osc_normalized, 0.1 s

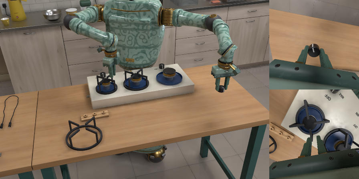R 461 -2 165, -1 -1 -100, -99 14 0, 18. L 481 599 177, 0 0 -100, 46 -89 0, 34. Base. Camera 1768 564 947, -80 -27 -53, -29 95 -4

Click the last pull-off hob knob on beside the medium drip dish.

[0.000, 0.000, 0.000, 0.000, 0.000, 0.000, 0.68, 0.000, 0.000, 0.000, 0.000, 0.000, 0.000, 0.57, -0.011, -0.060, 0.067]
